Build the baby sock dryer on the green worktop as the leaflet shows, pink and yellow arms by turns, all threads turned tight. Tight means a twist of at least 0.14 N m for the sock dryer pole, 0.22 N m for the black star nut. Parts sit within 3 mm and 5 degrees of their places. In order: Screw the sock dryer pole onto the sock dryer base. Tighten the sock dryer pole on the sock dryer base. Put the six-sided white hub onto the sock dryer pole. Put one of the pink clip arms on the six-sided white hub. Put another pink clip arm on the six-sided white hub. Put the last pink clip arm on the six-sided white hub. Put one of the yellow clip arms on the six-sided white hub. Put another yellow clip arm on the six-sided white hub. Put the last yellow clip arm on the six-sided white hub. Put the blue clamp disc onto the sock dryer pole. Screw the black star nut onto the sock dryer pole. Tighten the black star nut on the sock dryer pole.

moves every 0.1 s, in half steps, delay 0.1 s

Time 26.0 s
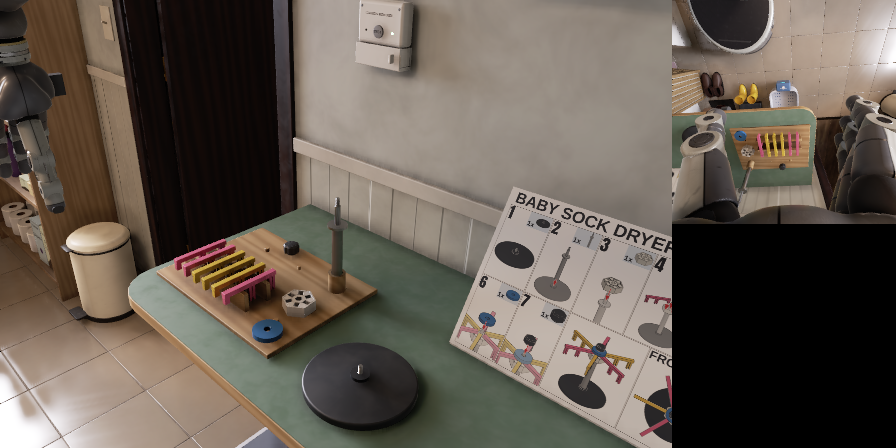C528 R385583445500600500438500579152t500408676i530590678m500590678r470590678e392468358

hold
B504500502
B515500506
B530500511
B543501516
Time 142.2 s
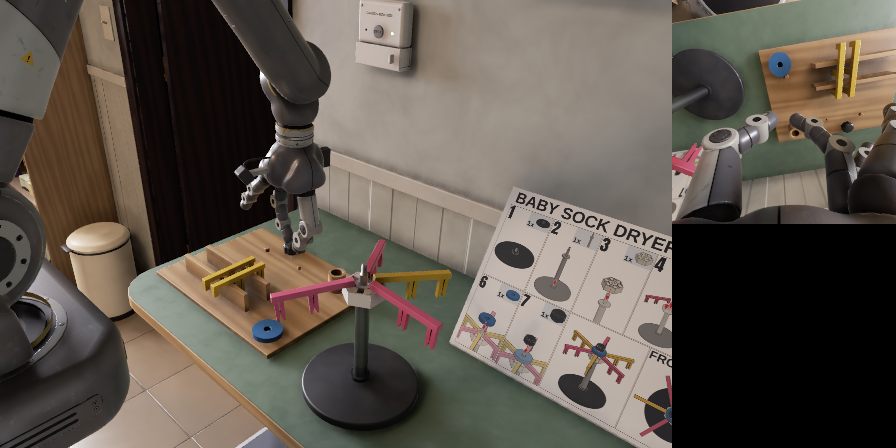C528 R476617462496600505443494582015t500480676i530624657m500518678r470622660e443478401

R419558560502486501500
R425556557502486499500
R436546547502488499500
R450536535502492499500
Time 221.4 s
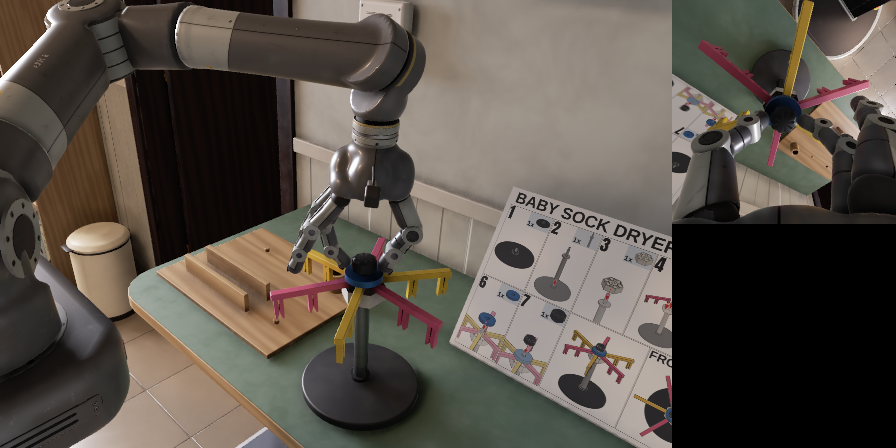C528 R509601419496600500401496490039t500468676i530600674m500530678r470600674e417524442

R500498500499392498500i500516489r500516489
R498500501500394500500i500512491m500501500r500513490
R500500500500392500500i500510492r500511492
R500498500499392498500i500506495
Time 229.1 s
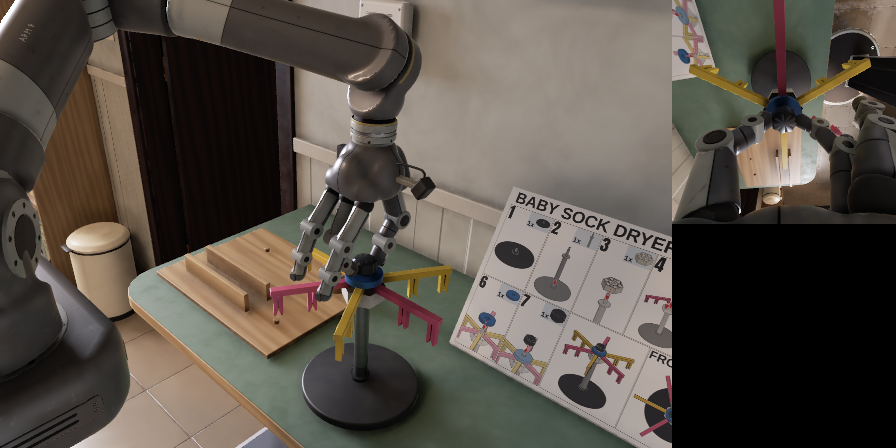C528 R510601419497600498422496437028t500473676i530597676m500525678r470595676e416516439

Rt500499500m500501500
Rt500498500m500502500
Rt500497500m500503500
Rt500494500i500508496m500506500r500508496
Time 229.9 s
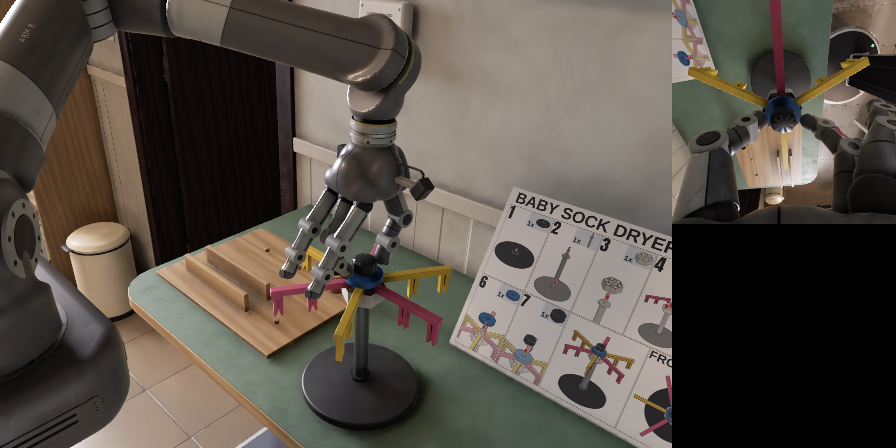C528 R509601419497600498421496439046t500464676i530617664m500533678r470614665e416516439

R500468500i500507494
R495446497500488500500r500506495
R479436485502450499500i500503498r500503498
R466436474503418497500
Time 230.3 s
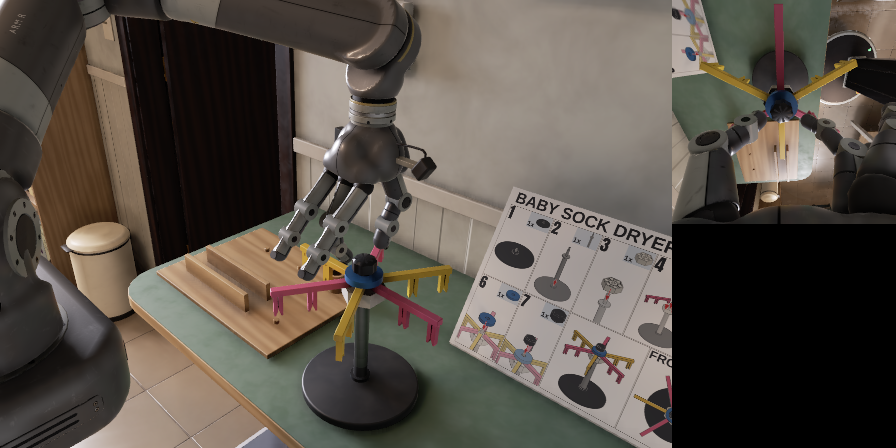C528 R508591417498600498433497426046t500464676i530624657m500534678r470624658e413506433

R458446468503408497500
R460458470502410499500
R466470474501424502500
R471478477501442502500
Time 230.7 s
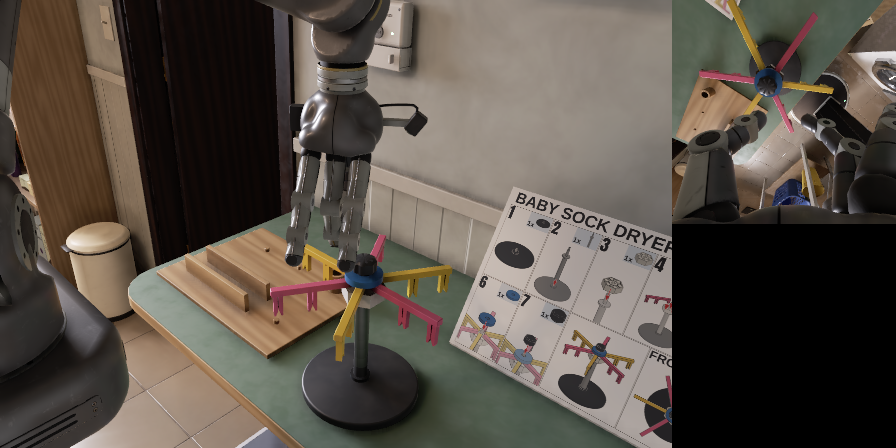C528 R500582412500600500487500401046t500464676i530625657m500534678r470625657e405490420

R477484484500462500500
R485488490500476500500
R493494496
hold
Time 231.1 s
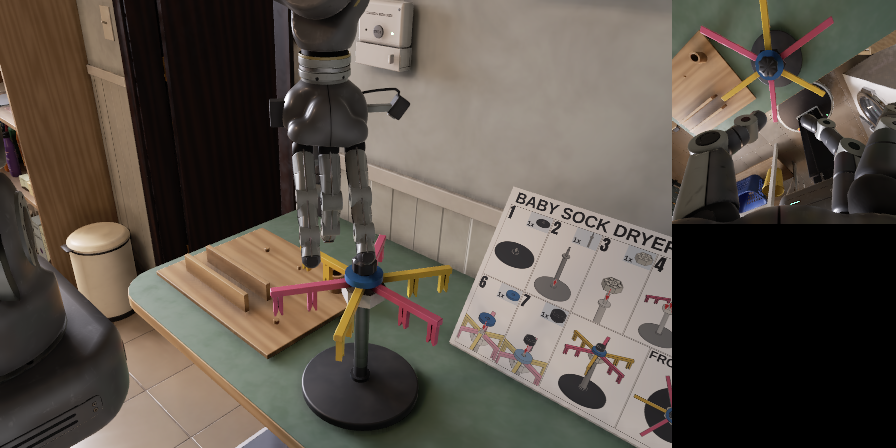C528 R495579408500600501514501401046t500464676i530625657m500534678r470625657e401480408

hold
hold
hold
hold
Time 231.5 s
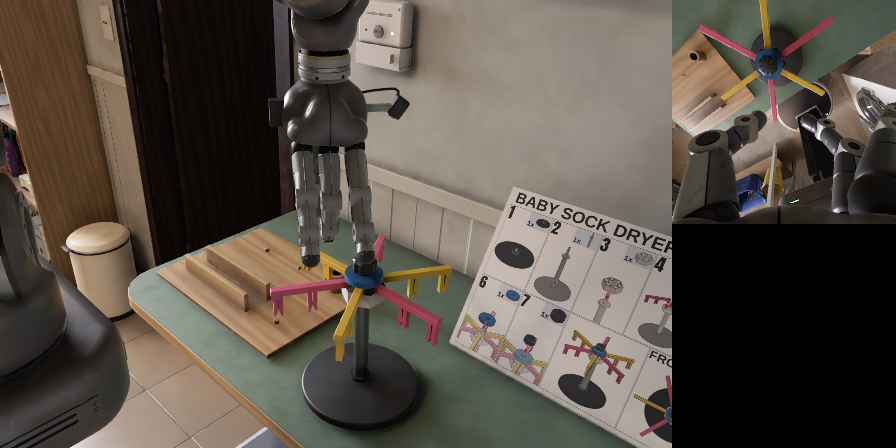C528 R495579408500600500514500401046t500464676i530625657m500534678r470625657e401480408

hold
hold
hold
hold
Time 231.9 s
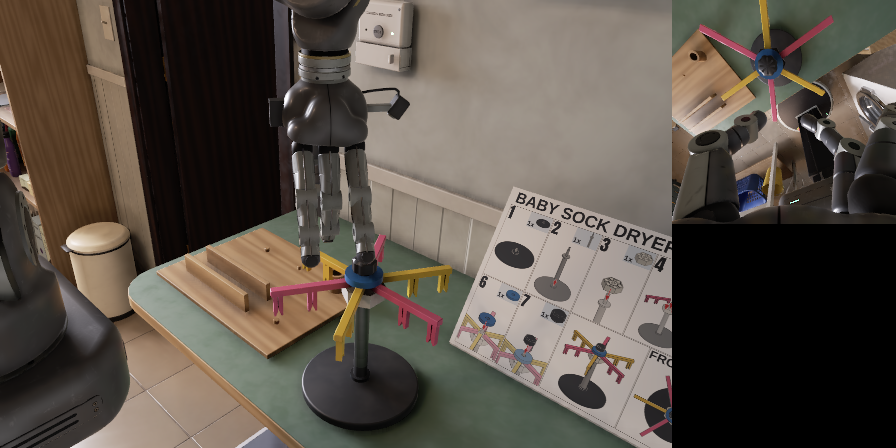C528 R495579408500600500514500401046t500464676i530625657m500534678r470625657e401480408

hold
hold
hold
hold
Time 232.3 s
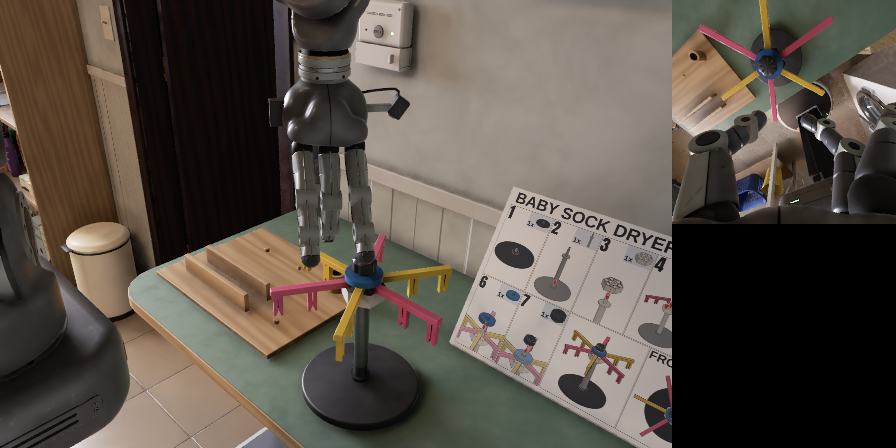C528 R495579408500600500514500401046t500464676i530625657m500534678r470625657e401480408

done
